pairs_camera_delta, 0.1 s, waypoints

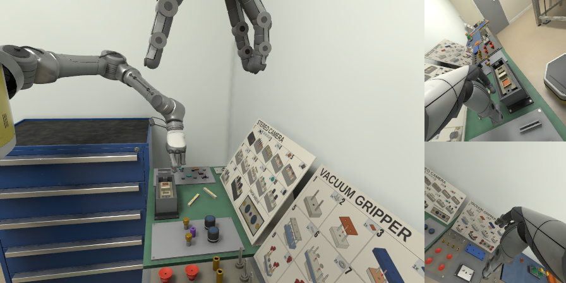R -11 -101 325, -4 95 32, 98 -2 19, 104, tips 9 -10 133, 25 112 135, 7 113 135, -11 113 131. L -145 106 996, -3 95 31, -27 -30 91, 15, tips 16 -29 122, 18 -72 123, 7 -47 77, -11 -44 68. Base. Camera 509, 4 -95 -32

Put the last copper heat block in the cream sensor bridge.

R: position x=+1 y=+0 z=+0 | L: position x=+20 y=-9 z=+49 rotation rx=+0.8 ry=+0.4 rz=+0.6 thumb thumb_x=+0 thumb_y=-1 thumb_z=+1 index index_x=+0 index_y=+0 index_z=+0 middle middle_x=+0 middle_y=+0 middle_z=+3 ring ring_x=+0 ring_y=+1 ring_z=+3 | base forward=+0 left=+0 turn_left=+0.0
